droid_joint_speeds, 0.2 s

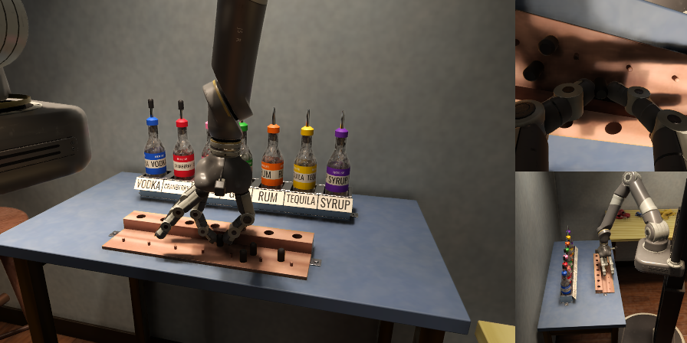R joints 57 51 38 131 -81 32 -84, 404 -110 45, -4 6 -100, -47 88 7, 10, tips 0 -18 175, 30 116 164, 0 15 177, -30 116 164. Torso joints 876. Camera -139 -516 406, 82 48 -31, 51 -86 1

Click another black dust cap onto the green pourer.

[0.04, -0.03, 0.05, 0.00, 0.08, 0.04, -0.09, 1.00, 0.000, 0.000, 0.000, 0.000, -0.023, 0.012, 0.000, 0.000, 0.000, 0.000, -0.024, 0.013, 0.000]
